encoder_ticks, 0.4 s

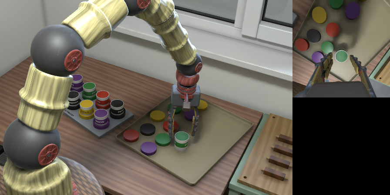R joints -2 26 36 84 0 35 -42, 614 22 86, -1 -1 -100, 71 -71 0, 63. Torso joints 282. Base. Camera -318 -706 1117, 57 56 -60, 71 -70 2
2023,2339,2460,3000,2044,2446,1565,63,282,0,0,2048

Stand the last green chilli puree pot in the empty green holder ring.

2023,2352,2464,2993,2042,2435,1566,63,282,0,0,2048
